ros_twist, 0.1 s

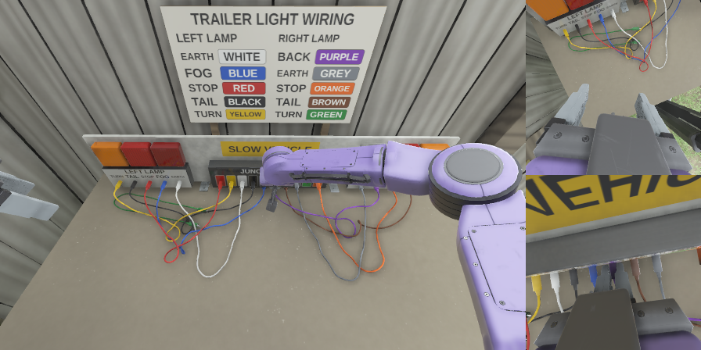R 625 -35 63, 49 0 -87, 0 -100 -1, 11. L 375 406 304, 32 -20 -92, -54 -84 -1, 80. Base. Head 0 46. Camera 130 0 625, 69 1 -72, 1 -100 0

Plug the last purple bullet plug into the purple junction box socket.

right_twist: {linear: {x: 0.000, y: 0.000, z: 0.000}, angular: {x: 0.00, y: 0.00, z: 0.00}}
right_gripper: {position: 0.023}
left_twist: {linear: {x: 0.000, y: 0.000, z: 0.000}, angular: {x: 0.00, y: 0.00, z: 0.00}}
left_gripper: {position: 0.080}
cmd_vel: {linear: {x: 0.000, y: 0.000}, angular: {z: 0.00}}
head: {pan: 0.00, tilt: 0.00}
